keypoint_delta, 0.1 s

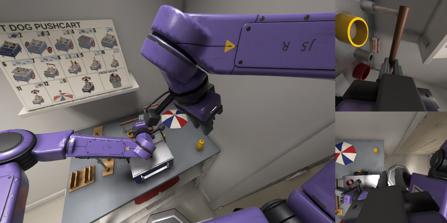R 94 232 192, 40 91 11, 56 -15 -81, 23. L -137 440 415, -23 22 95, -10 -97 20, 15. Base. Head -12 43. Camera 654, 0 68 73, 100 0 0

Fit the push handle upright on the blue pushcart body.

R500500500 L500506500502515496499486502 B500500500
